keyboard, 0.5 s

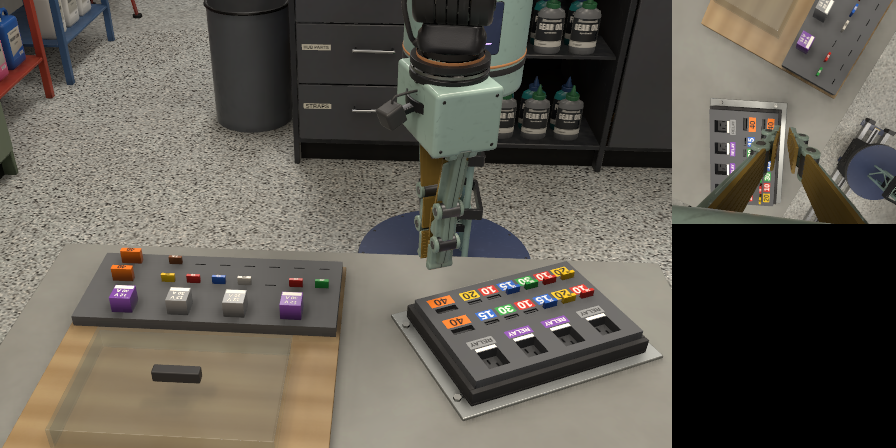R 129 553 791, 1 100 0, -29 0 96, 16. Base. Camera 659, 0 55 84, 100 0 0

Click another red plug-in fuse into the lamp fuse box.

> a118 r3 w11 e9
